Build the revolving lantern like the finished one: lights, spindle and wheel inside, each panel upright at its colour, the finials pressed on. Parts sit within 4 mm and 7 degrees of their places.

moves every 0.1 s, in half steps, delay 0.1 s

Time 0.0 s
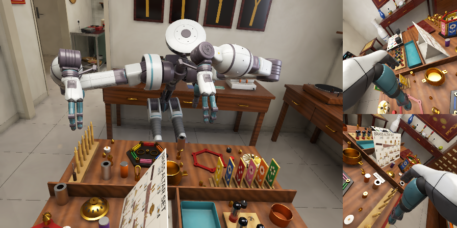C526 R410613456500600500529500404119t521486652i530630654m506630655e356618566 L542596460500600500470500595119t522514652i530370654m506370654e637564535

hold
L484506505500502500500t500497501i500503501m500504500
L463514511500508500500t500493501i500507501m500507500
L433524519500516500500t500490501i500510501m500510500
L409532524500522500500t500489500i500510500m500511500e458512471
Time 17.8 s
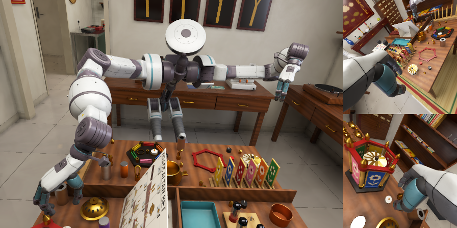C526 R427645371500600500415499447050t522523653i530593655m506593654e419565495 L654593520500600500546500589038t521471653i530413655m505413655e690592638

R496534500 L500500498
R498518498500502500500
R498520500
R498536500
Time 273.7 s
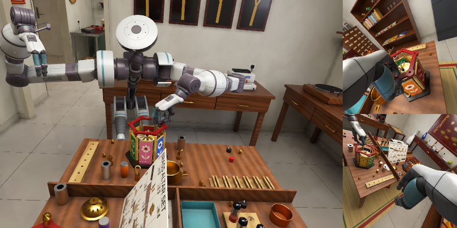C526 R355578499500600500558500418024t521535653i530580655m506581654e281608566 L500633490491599495580510559000t523457632i527426635m508450580e611599581

L500504500500494502500
hold
hold
hold
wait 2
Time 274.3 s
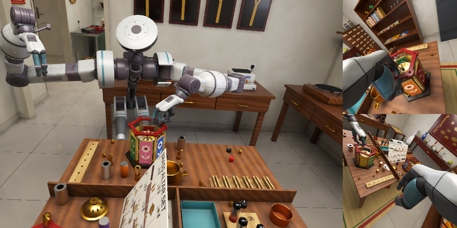C526 R355578499500600500558500418024t521535653i530580655m506581654e281608566 L500634490491599495579511561000t523457632i527426635m508450580e611599581

L500502500500500498500
L500504500
L500508500
L500510500
L500510502
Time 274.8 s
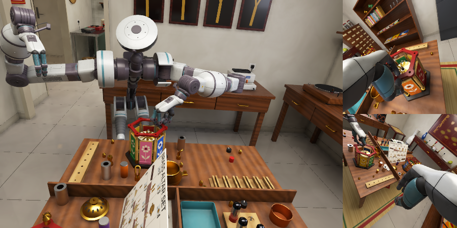C526 R355578499500600500558500418024t521535653i530580655m506581654e281608566 L500635490492600495579510561000t523457632i527426635m508450580e611599581

L500510502
L500510500e502496504
L500510500
L500510500
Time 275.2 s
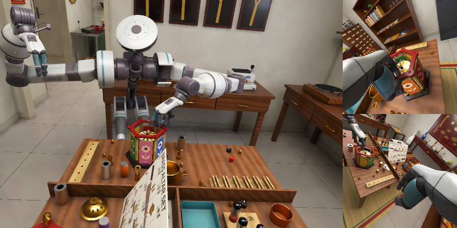C526 R355578499500600500558500418024t521535653i530580655m506581654e281608566 L500637490492600495579510561000t523457632i527426635m508450580e611599582

L500510500
L500510500
L500510500
L498510500
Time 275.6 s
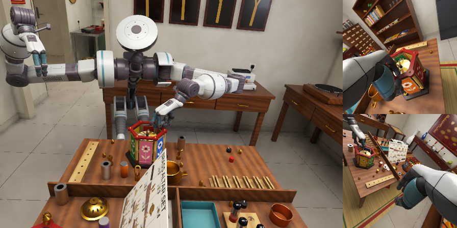C526 R355578499500600500558500418024t521535653i530580655m506581654e281608566 L500640490492600495579510561000t523457632i527426635m508450580e611600582

L500508500
L500504500
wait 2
Lt501494497i501506497
Lt500501500i500501500
Li500499500
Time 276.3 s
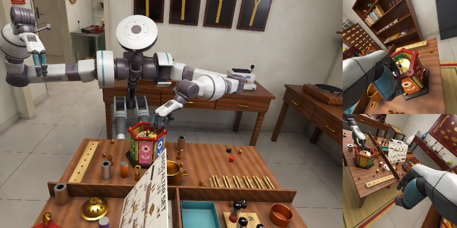C526 R355578499500600500558500418024t521535653i530580655m506581654e281608566 L500641490492600495579510561001t522459632i527425636m508450580e611601582

Lt500501500
Lt500501500i500499500
Li500499500
Lt500505500i499494499m500500501
Lt501507500i499492499m501498506
Lt501506501i499494500m501497509
Lt502502501m501497509
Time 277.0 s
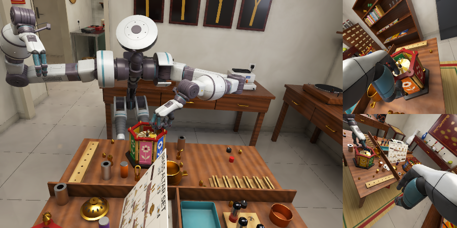C526 R355578499500600500558500418024t521535653i530580655m506581654e281608566 L500641490492600495579510561012t523465632i526418635m508448586e611601582

Lm500498506
L500498500t501500500m500499504
Lm500499502
hold
